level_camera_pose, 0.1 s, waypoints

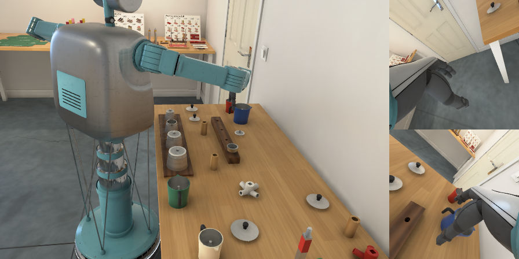R 234 617 1443, -1 100 0, 0 0 100, 96, tips 15 -12 123, 21 106 124, 4 106 125. L -453 634 1672, 0 100 0, -75 0 -66, 74, tips 15 -2 124, 21 -91 126, 4 -91 125. Base. Camera 1532, 2 48 88, 100 -5 0
R558654611499600500500500600096t500500500i500500500m500500500 L387658668500600500425500434074t500500500i500500500m500500500 B500500500

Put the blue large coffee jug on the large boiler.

R574654617500600500524500597096 L387659668500600500425500434074t500501500
